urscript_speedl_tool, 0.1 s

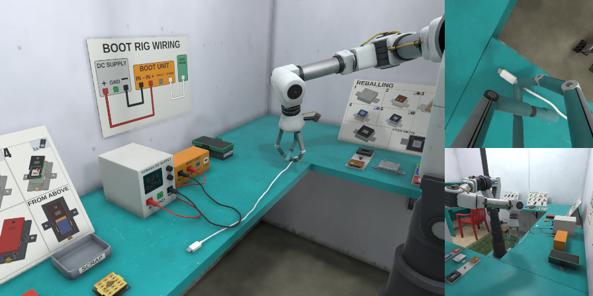R 255 439 970, 17 95 26, -55 31 -78, 29, tips 0 53 155, 4 1 195, -5 1 195. Base. Camera 487, 0 38 93, 100 1 0

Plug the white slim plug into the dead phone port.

speedl(in_tool([-0.023, -0.005, -0.046, 0.00, -0.06, -0.22]), a=5)
rq_move(202)
set_thumb([0.000, 0.000, 0.000])
set_index([0.000, 0.000, 0.000])
set_middle([0.000, 0.000, 0.000])
set_base([0.000, 0.000, 0.00])
